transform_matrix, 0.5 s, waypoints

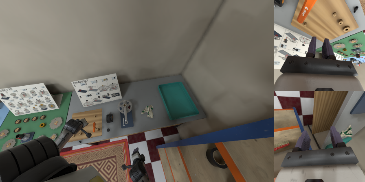R 205 19 90, 41 24 -88, 34 86 39, 60. L 110 485 184, 11 31 -95, -97 23 -3, 20. Base. Head 35 57. Camera 217 41 949, 44 31 -84, 58 -81 0
right matrix: -0.848 0.338 0.408 0.205 0.457 0.857 0.239 0.019 -0.269 0.389 -0.881 0.090; gripper: 0.060
left matrix: -0.210 -0.972 0.105 0.110 -0.923 0.232 0.307 0.485 -0.322 -0.033 -0.946 0.184; gripper: 0.020
base: 0.000 0.000 0.000
head: 0.619 0.999

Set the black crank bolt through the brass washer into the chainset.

right matrix: -0.848 0.338 0.409 0.205 0.457 0.857 0.239 0.018 -0.270 0.389 -0.881 0.090
left matrix: 0.277 -0.961 -0.017 -0.016 -0.958 -0.277 0.070 0.466 -0.072 -0.003 -0.997 0.055
head: 0.621 1.000
